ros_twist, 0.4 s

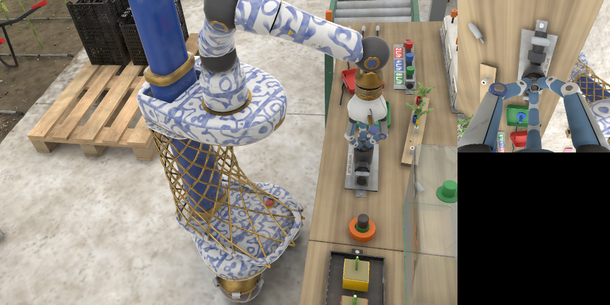R 529 -36 93, -1 0 -100, -100 -3 1, 12, tips 0 -12 146, 13 8 146, -13 8 146. Base. Camera 841 -833 886, -51 52 -68, 80 59 -15

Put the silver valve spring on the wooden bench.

twist: {linear: {x: 0.000, y: -0.017, z: 0.107}, angular: {x: 0.00, y: 0.00, z: -0.02}}
gripper: {position: 0.000}
thumb: {thumb_x: 0.000, thumb_y: 0.000, thumb_z: 0.000}
index: {index_x: 0.000, index_y: 0.000, index_z: 0.000}
middle: {middle_x: 0.000, middle_y: 0.000, middle_z: 0.000}
cmd_vel: {linear: {x: 0.000, y: 0.000}, angular: {z: 0.000}}
